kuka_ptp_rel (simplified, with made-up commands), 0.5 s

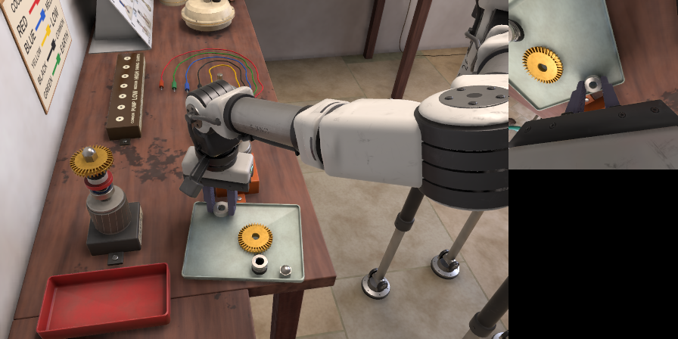R joints -43 101 109 114 87 68 -129, 675 -81 25, -1 -1 -100, 87 -50 0, 29. Torso joints 551. Camera 785 413 609, -24 -68 -70, -95 32 1

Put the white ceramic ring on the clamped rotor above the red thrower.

PTP_REL {A1 -2.03, A2 7.60, A3 -10.36, A4 1.34, A5 -11.03, A6 6.58, A7 1.46}
GRIP(20.9)
